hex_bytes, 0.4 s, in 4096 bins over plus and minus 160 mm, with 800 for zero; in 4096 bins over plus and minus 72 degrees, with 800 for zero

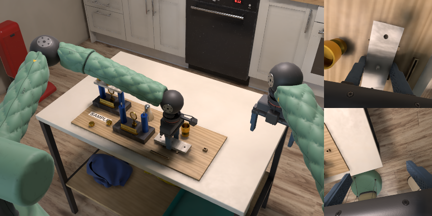R 312 739 742, 0 100 0, 80 0 -60, 110. L 10 982 956, 0 100 0, -53 0 -85, 47. Camera 1013, -2 64 77, 100 3 0

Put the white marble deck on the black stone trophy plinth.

8058008048008008000007DD806554800800800A8F
